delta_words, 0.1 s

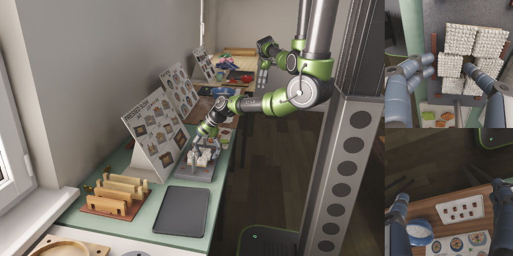R 409 419 1551, 0 100 0, -41 0 -91, 126, tips 0 -75 146, 12 74 147, -12 74 147. L 63 584 1027, 0 100 0, -97 0 23, 46, tips 0 32 146, 12 -31 147, -12 -31 147. Base. Camera 1428, 0 41 91, 100 0 0

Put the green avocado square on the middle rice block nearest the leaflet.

R right 0 tipaway 0t500500500i500500500m500500500 L up 6 open 1t500500500i500500500m500500500 B500500500
